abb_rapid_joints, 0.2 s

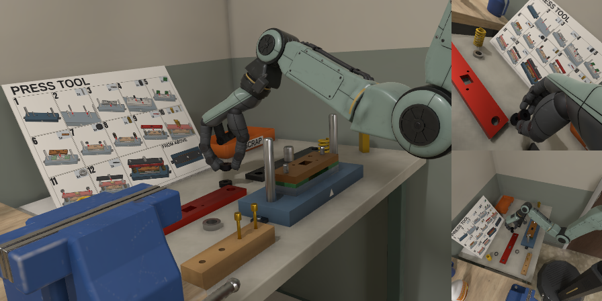R joints -34 15 100 19 -82 -30, 495 385 59, 1 0 -100, 39 92 1, 22, tips 20 35 148, 31 75 149, 9 76 150, -13 52 67. Torso joints 688. Base. Camera -389 382 306, 97 0 -24, -2 -100 -8
MoveAbsJ [-34.4,14.6,100.4,19.2,-82.5,-29.9], vmax, fine, tool0;
g_MoveTo 21.8;
Set_thumb [19.9,34.9,148.1];
Set_index [31.1,75.5,149.4];
Set_middle [8.6,76.1,149.8];
Set_ring [-13.4,52.2,67.4];
Set_torso [687.8];
Set_base [0.0,0.0,0.0];

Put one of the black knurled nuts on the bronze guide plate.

MoveAbsJ [-30.1,12.9,106.3,22.8,-88.7,-33.6], vmax, fine, tool0;
g_MoveTo 6.8;
Set_thumb [20.8,43.3,146.1];
Set_index [30.6,72.3,148.4];
Set_middle [7.6,71.1,147.8];
Set_ring [-13.4,52.3,67.4];
Set_base [-0.1,0.0,0.0];
